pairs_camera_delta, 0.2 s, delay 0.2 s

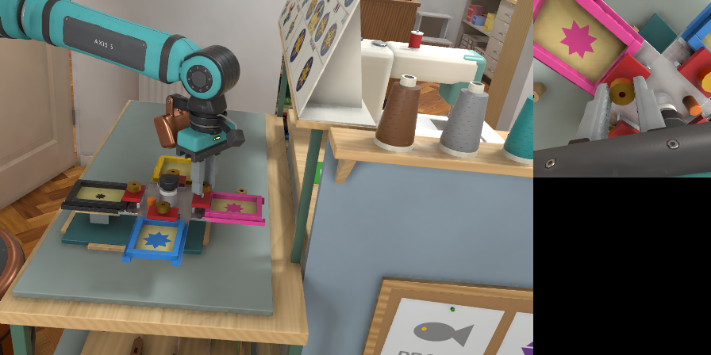R -122 14 1026, -11 88 46, -58 32 -75, 25. Camera 620, 11 -88 -46

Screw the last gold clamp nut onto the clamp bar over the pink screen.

position x=-1 y=+8 z=+4 grip=-24
